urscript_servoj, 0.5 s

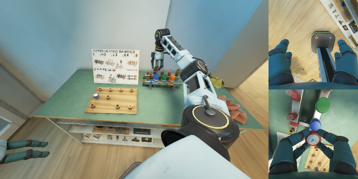R joints 76 69 -50 59 -109 109 13, 464 -586 195, 0 0 -100, -88 47 0, 15, tips 20 -15 129, 19 16 130, -19 16 130, -19 -17 130. L joints 80 54 -61 126 -82 110 -18, 369 183 208, 0 0 -100, 0 -100 0, 112, tips 19 66 131, 19 -66 131, -19 -66 131, -19 66 131. Torso joints 608. Base. Head -41 44. Camera 115 -56 552, 54 -48 -69, -66 -75 0
servoj([1.3227, 1.2035, -0.8782, 1.0271, -1.8984, 1.9094, 0.2225]) # right
rq_move(220) # right
set_thumb([0.020, -0.015, 0.129]) # right
set_index([0.019, 0.016, 0.130]) # right
set_middle([-0.019, 0.016, 0.130]) # right
set_ring([-0.019, -0.017, 0.130]) # right
servoj([1.4018, 0.9479, -1.0640, 2.1974, -1.4308, 1.9262, -0.3209]) # left
rq_move(0) # left
set_thumb([0.019, 0.066, 0.131]) # left
set_index([0.019, -0.066, 0.131]) # left
set_middle([-0.019, -0.066, 0.131]) # left
set_ring([-0.019, 0.066, 0.131]) # left
set_torso([0.608])
set_base([0.000, 0.000, 0.0000])
set_head([-0.7203, 0.7619])

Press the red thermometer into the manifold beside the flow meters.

servoj([1.3255, 1.1964, -0.8805, 1.0190, -1.9041, 1.9086, 0.2207]) # right
rq_move(255) # right
set_thumb([0.018, -0.002, 0.124]) # right
set_index([0.021, -0.008, 0.118]) # right
set_middle([-0.017, -0.008, 0.118]) # right
set_ring([-0.017, 0.009, 0.117]) # right
servoj([1.4008, 0.9453, -1.0661, 2.1907, -1.4339, 1.9260, -0.3254]) # left
set_base([0.048, -0.014, 0.0000])
